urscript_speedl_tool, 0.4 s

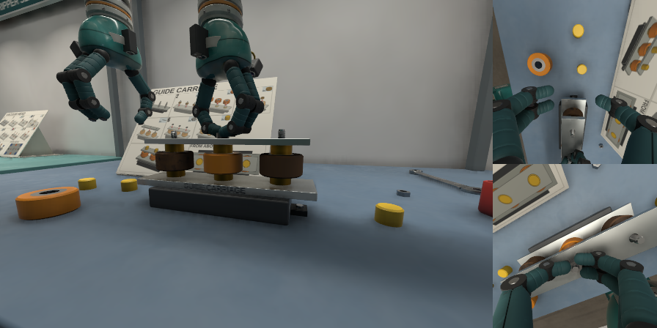R -33 0 264, 1 100 0, 76 0 -65, 7, tips 0 -14 129, 12 7 129, -12 14 131. L -218 -34 315, 1 100 0, 28 -1 96, 58, tips 0 38 136, 12 -37 137, -12 -37 137. Base. Camera 101, 0 14 99, 100 0 0

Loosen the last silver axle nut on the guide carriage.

speedl(in_tool([-0.001, -0.001, -0.001, 0.01, 0.00, -2.07]), a=5) # right
rq_move(255) # right
set_thumb([0.000, -0.003, 0.003]) # right
set_index([0.000, 0.000, 0.000]) # right
set_middle([0.000, 0.000, 0.000]) # right
speedl(in_tool([0.000, 0.000, 0.000, 0.00, 0.00, 0.00]), a=5) # left
rq_move(138) # left
set_thumb([0.000, 0.000, 0.000]) # left
set_index([0.000, 0.000, 0.000]) # left
set_middle([0.000, 0.000, 0.000]) # left
set_base([0.000, 0.000, 0.000])
